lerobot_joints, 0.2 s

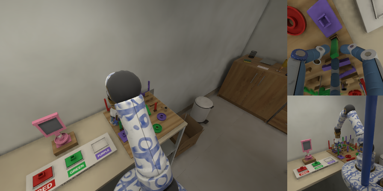R joints 4 32 -6 104 5 45 -42, 516 -69 956, 0 0 -100, 87 49 0, 25, tips 0 -21 147, 18 10 146, -18 11 147. Torso joints 584. Base. Camera 9 101 1618, 62 -45 -65, -59 -81 0
{"j1.pos": 3.9, "j2.pos": 31.7, "j3.pos": -6.2, "j4.pos": 103.7, "j5.pos": 4.8, "j6.pos": 44.8, "j7.pos": -41.7, "grip.pos": 18, "thumb_x.pos": 0.0, "thumb_y.pos": -20.7, "thumb_z.pos": 146.6, "index_x.pos": 17.6, "index_y.pos": 10.1, "index_z.pos": 146.5, "middle_x.pos": -17.9, "middle_y.pos": 10.5, "middle_z.pos": 146.9, "t1.pos": 584.3, "forward.pos": 0.0, "left.pos": 0.0, "turn_left.pos": 0.0}

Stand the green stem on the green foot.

{"j1.pos": 3.9, "j2.pos": 32.1, "j3.pos": -6.2, "j4.pos": 103.9, "j5.pos": 4.9, "j6.pos": 44.3, "j7.pos": -41.7, "grip.pos": 18, "thumb_x.pos": 0.0, "thumb_y.pos": -20.9, "thumb_z.pos": 146.7, "index_x.pos": 17.4, "index_y.pos": 10.6, "index_z.pos": 146.7, "middle_x.pos": -18.2, "middle_y.pos": 10.8, "middle_z.pos": 147.0, "t1.pos": 584.3, "forward.pos": 0.0, "left.pos": -0.2, "turn_left.pos": 0.0}
